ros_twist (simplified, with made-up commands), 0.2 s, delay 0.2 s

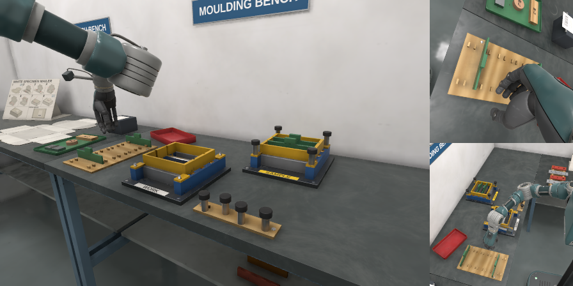R 475 33 133, -12 -34 -93, 36 86 -36, 27, tips 15 25 124, 21 67 125, 3 67 125, -12 68 121, -27 70 109. Base. Camera -89 -742 347, 82 49 -30, 50 -86 -3

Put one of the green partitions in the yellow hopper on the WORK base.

twist: {linear: {x: 0.000, y: 0.002, z: 0.000}, angular: {x: 0.00, y: 0.00, z: 0.00}}
gripper: {position: 0.027}
thumb: {thumb_x: 0.000, thumb_y: 0.000, thumb_z: 0.000}
index: {index_x: 0.000, index_y: 0.000, index_z: 0.000}
middle: {middle_x: 0.000, middle_y: 0.000, middle_z: 0.000}
ring: {ring_x: 0.000, ring_y: 0.000, ring_z: 0.000}
little: {little_x: 0.000, little_y: 0.000, little_z: 0.000}
cmd_vel: {linear: {x: 0.003, y: 0.131}, angular: {z: -0.11}}
